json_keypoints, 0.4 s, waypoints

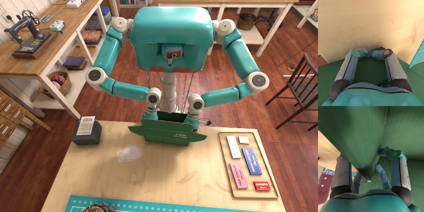R 474 -103 946, 43 -17 -89, 72 66 22, 33, tips 0 -24 122, 30 0 123, 0 23 122, -22 0 122. L 487 126 922, 47 -5 -88, 69 64 33, 12, tips 0 7 120, 7 0 120, 0 -19 120, -18 0 120. Base. Camera 831 6 1683, -58 -6 -81, -8 100 -2
{"right": {"points": [422.6, -82.8, 1052.3, 455.1, -120.4, 939.8, 493.2, -85.6, 951.7], "thumb": [0.0, -23.5, 122.3], "index": [30.2, 0.0, 123.4], "middle": [0.0, 22.8, 122.1], "ring": [-22.1, 0.0, 121.9]}, "left": {"points": [431.3, 132.6, 1028.4, 498.4, 136.9, 927.7, 476.1, 116.1, 917.1], "thumb": [0.0, 7.0, 120.4], "index": [7.0, 0.0, 119.7], "middle": [0.0, -18.7, 119.8], "ring": [-17.7, 0.0, 120.2]}, "base": [0.0, 0.0, 0.000]}

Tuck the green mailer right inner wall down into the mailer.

{"right": {"points": [424.0, -83.8, 1047.2, 466.8, -117.1, 938.9, 490.4, -95.4, 946.6], "thumb": [0.0, -15.7, 119.8], "index": [22.4, 0.0, 119.7], "middle": [0.0, 13.8, 118.3], "ring": [-12.7, 0.0, 118.3]}, "left": {"points": [431.5, 133.0, 1019.5, 493.4, 134.1, 916.2, 479.3, 121.2, 909.6], "thumb": [0.0, -2.0, 114.9], "index": [-6.0, 0.0, 111.8], "middle": [0.0, -8.0, 115.3], "ring": [-5.9, 1.0, 114.5]}}
